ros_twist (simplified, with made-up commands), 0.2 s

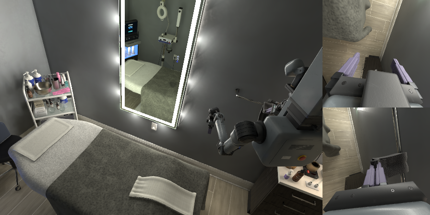R 480 -219 646, 59 3 -81, 76 -38 53, 6. L 540 185 376, 5 -13 -99, 91 -41 10, 94. Base. Camera -722 874 1613, 77 -13 -62, -8 -99 11

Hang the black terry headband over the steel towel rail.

right_twist: {linear: {x: 0.038, y: -0.020, z: -0.210}, angular: {x: 0.00, y: 0.00, z: 0.00}}
right_gripper: {position: 0.005}
left_twist: {linear: {x: 0.000, y: 0.000, z: 0.000}, angular: {x: 0.00, y: 0.00, z: 0.00}}
left_gripper: {position: 0.094}
cmd_vel: {linear: {x: 0.000, y: 0.000}, angular: {z: 0.00}}
